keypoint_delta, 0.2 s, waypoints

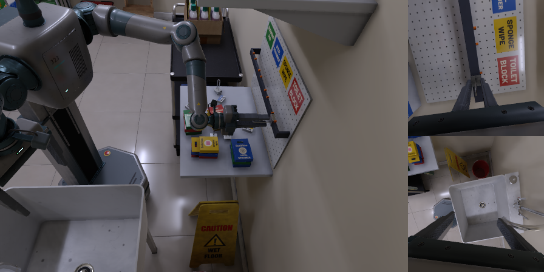R -349 568 286, 0 100 0, -29 0 -96, 128. L 286 720 666, 100 0 6, 0 -100 0, 26. Base. Camera 974, 5 78 62, 100 -7 0

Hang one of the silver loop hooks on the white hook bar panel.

R500500500 L500500500501496500501505500 B500500500
